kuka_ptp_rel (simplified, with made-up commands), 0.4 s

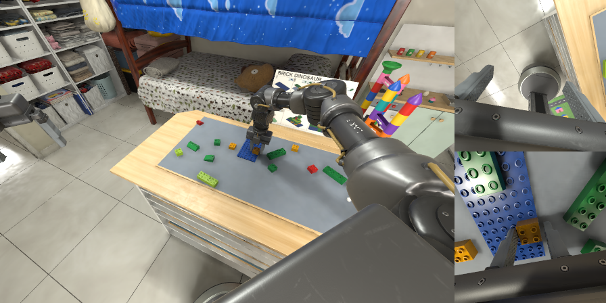R joints 85 37 -112 57 -67 10 -16, 610 -434 34, 0 0 -100, -78 -63 0, 41. L joints 129 20 -128 79 -75 40 142, 592 259 360, 0 0 -100, 0 -100 0, 110. Torso joints 735. Base. Head -26 46. Camera 123 -35 652, 63 -30 -72, -44 -90 0

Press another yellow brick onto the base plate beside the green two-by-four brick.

R: PTP_REL {A1 0.12, A2 -0.12, A3 -0.07, A4 -0.34, A5 -0.11, A6 0.20, A7 -0.20}
L: PTP_REL {A1 0.01, A2 0.03, A3 0.02, A4 0.05, A5 0.00, A6 -0.02, A7 0.02}
